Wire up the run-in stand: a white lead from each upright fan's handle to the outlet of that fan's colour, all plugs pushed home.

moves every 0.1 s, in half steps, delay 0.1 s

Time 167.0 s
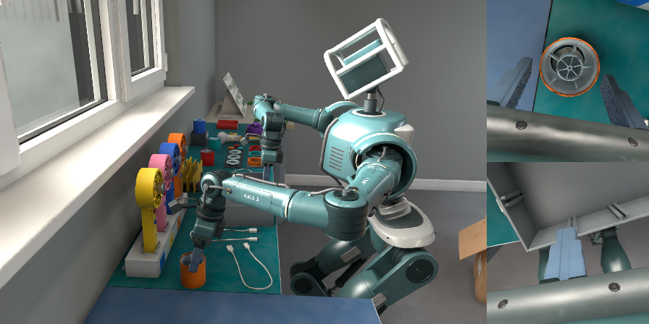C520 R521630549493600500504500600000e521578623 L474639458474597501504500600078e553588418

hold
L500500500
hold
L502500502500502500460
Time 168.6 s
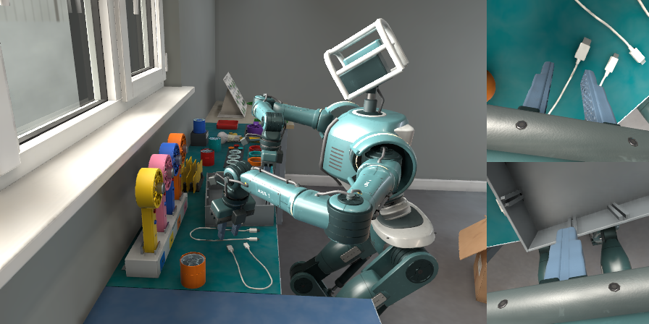C520 R521630549493600500504500600000e521578623 L494643488487594531591498542032e554591418

L512516517503520506500
hold
L500500500500500500500
hold
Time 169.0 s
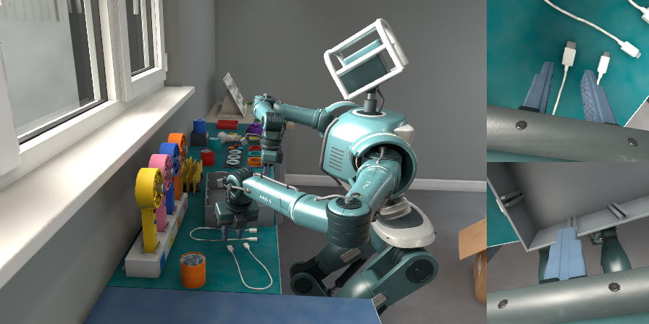C520 R521630549493600500504500600000e521578623 L495645491488593534594500534032e554592418

L498502500
L498512504
L499526508
L499538512
L499544514
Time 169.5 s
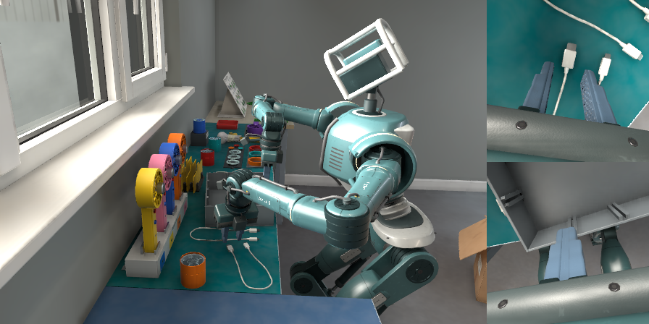C520 R521630549493600500504500600000e521578623 L495648492488593534594500534032e553594419

L499538512
L497526508
L496516504
L498510504
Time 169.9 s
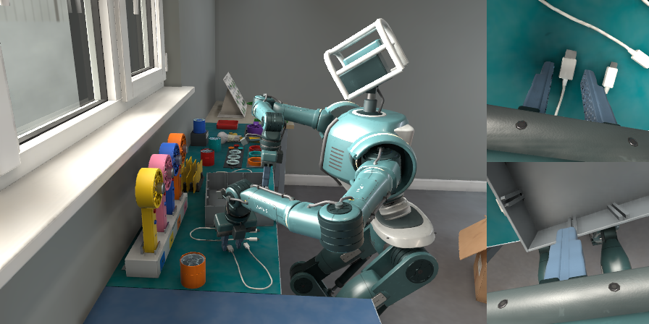C520 R521630549493600500504500600000e521578623 L494655494488593534594500534032e551596420

L500506502
hold
hold
L500500500500500500468
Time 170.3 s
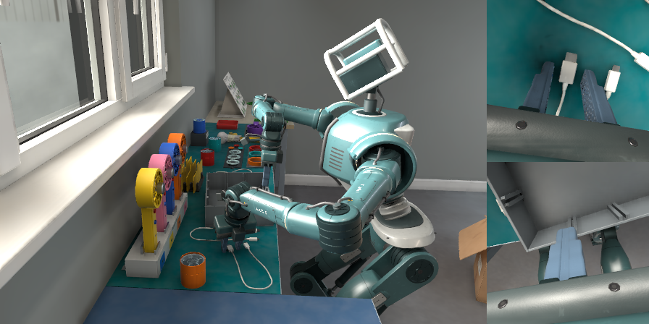C520 R521630549493600500504500600000e521578623 L494656494488593534594500534032e551597420

hold
hold
hold
hold
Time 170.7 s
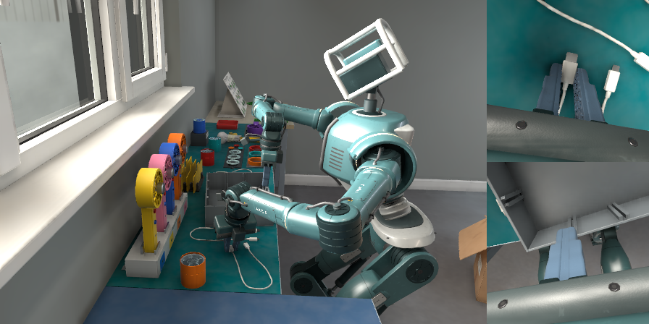C520 R521630549493600500504500600000e521578623 L494656494488593534594500534015e551597420

hold
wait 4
L498488500500498498500
L494476501500492498500
L472476504496472498500e481488512
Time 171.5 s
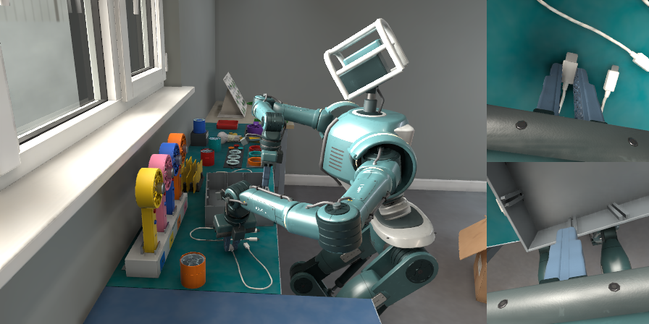C520 R521630549493600500504500600000e521578623 L493654494487593533593499537015e551596420

L452488506494450497500e466490523
L440496505494438497500e460494530
L440498505496436496500e461496532
L440496507496434498500e461496534
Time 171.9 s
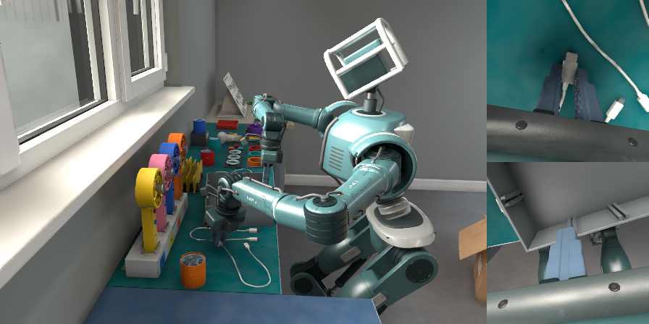C520 R521630549493600500504500600000e521578623 L482652496479595523571499571015e543594426

L440498507498434502500e461496536
L440498507500436504500
L440498505501436506500
L440496505503438508500
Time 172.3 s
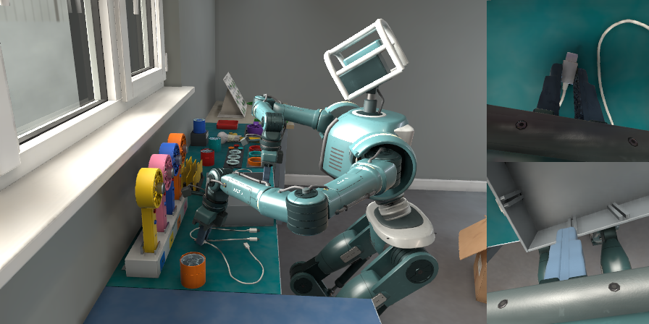C520 R521630549493600500504500600000e521578623 L469652497469595510530500595015e535594434

L442500505503444508500
L454504504503466506500
L470506503500488504500
L484504499500498502500
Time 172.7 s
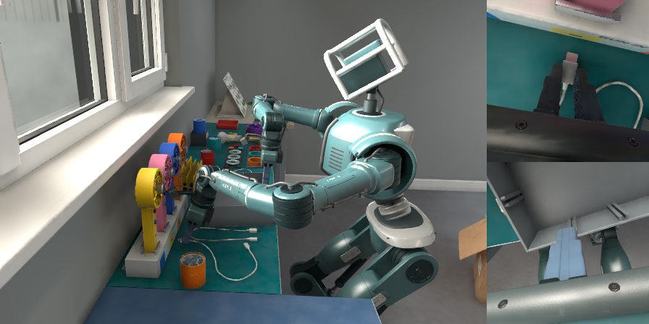C520 R521630549493600500504500600000e521578623 L460652498464593502503499600015e530595441

hold
hold
hold
L496498500
L492496503500500498500
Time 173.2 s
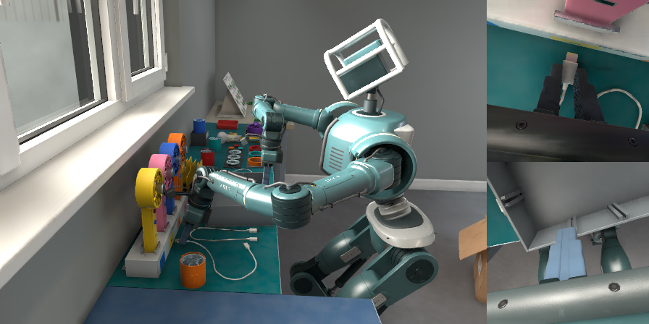C520 R521630549493600500504500600000e521578623 L459653498464593502504499600015e529595441

L490496503
L490498501
L490500499
L490500501
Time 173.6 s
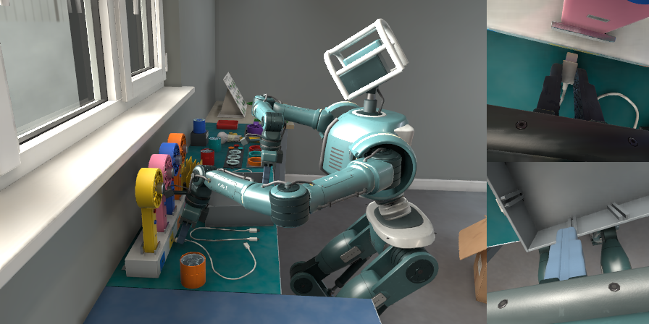C520 R521630549493600500504500600000e521578623 L457652498465594502504499600015e528595443

L488500501
L484500501
L480500500
L476500500
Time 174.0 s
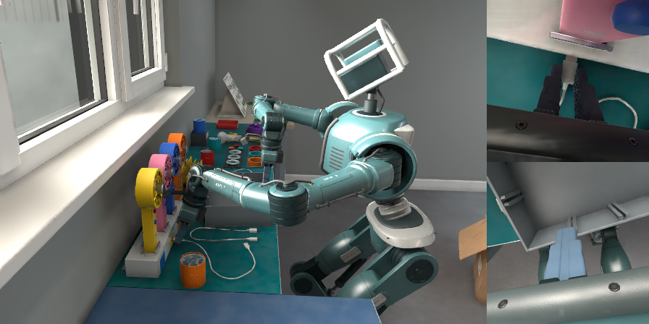C520 R522630549493600500504500600000e521578623 L455652498466594502504499600015e527595444

L472500500
L468500501
hold
hold
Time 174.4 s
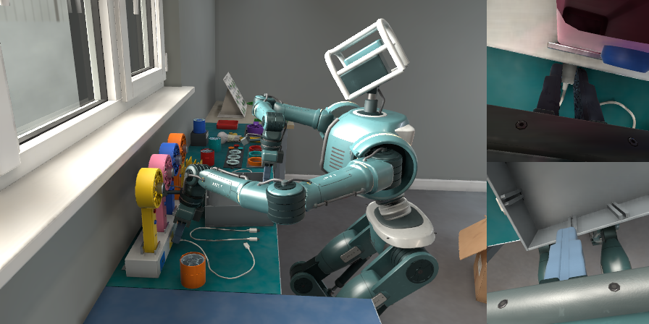C520 R522630549493600500504500600000e521578623 L454652498468595502504500600015e526596446

hold
L482500500
L488500499e503494494
L496500500
L500500500
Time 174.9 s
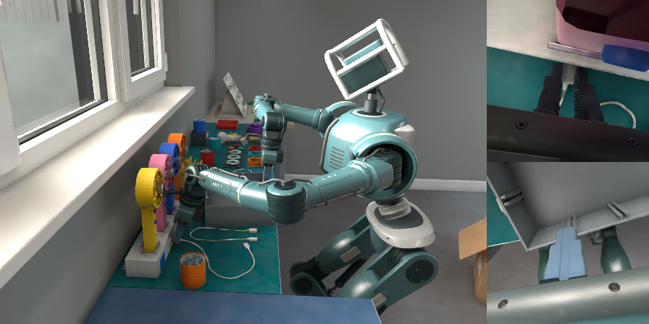C520 R522630549493600500504500600000e521578623 L454652498467594502504500600015e527595445

L502500500
hold
hold
L502498500500500500516
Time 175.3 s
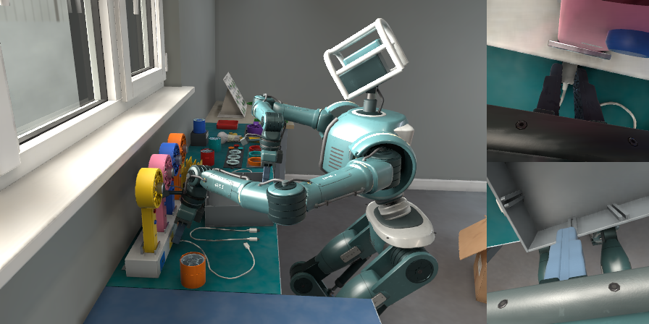C520 R521630549493600500504500600000e521578623 L454652498465594502504499600015e527595444

hold
hold
hold
R500500500498502498528 L500498500
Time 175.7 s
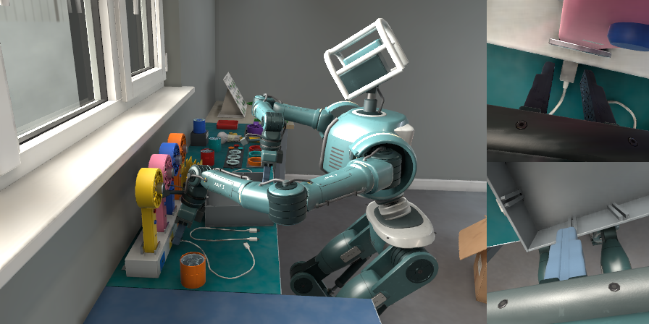C520 R521630549493600500504500600000e521578623 L454652498465594502504499600031e527595444

R501496506491512489500 L504486500
R501492514482526478500 L510472501
R502486520471540466500 L518456500
R502482522464548459500 L524448500500504498500
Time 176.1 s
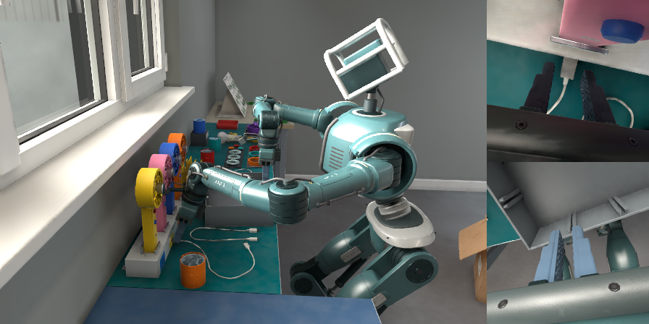C520 R522629551504600491517508598021e524583632 L456648498465594502504499600031e528593443

R500480522462554455500e546538584 L528452504494520497500e503486492
R498480522462556453500e551538580 L535466509489538493500e503476490
R496478522462556453500e559540577 L535482511485548491500
R494476523462554453500e562538571 L531494511485550491500
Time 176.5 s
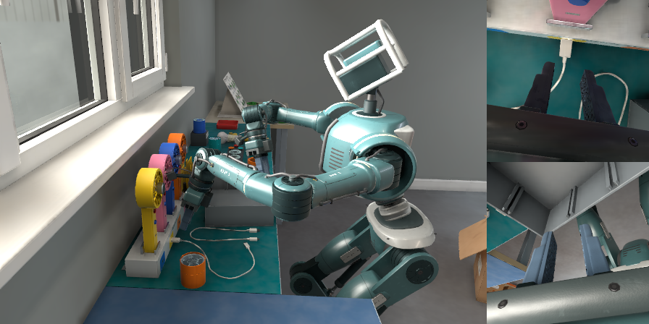C520 R521625556525587458559520578028e535591649 L463639499468595503522504597031e530588440

R492476523462556453500e570538568 L531506513485552491500
R490476523462556453500e574532562 L529506513487552491500
R490474523462556453500 L529500513487554493500
R488478525464554453500 L529504513489554493497
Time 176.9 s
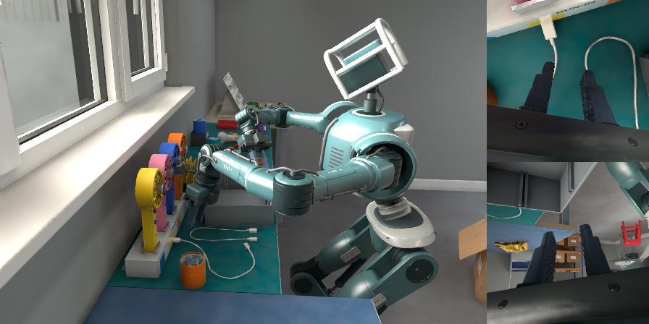C520 R520619561527561425590511541028e551598663 L469639502475597504558511581031e529587441

R484480527466554453500 L527504514491552493500
R481482532466556451500 L529504513491552491500
R481484532467554449500 L529504513491554493500
R479486534467554449500 L529504513491554493500
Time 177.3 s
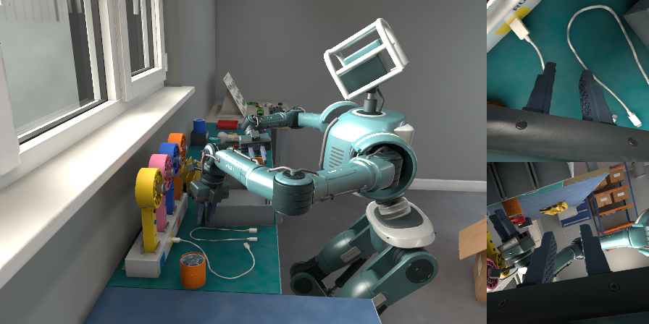C520 R516615567508533406598481501028e568600672 L475640505483598505585512551028e529587441

R477490536467554449500 L529504511493552493500
R475492540467554447500 L529504513495554492500e500496500
R476496542469552447500 L529504513495554492500
R474500544469550447500 L529502513495554494500
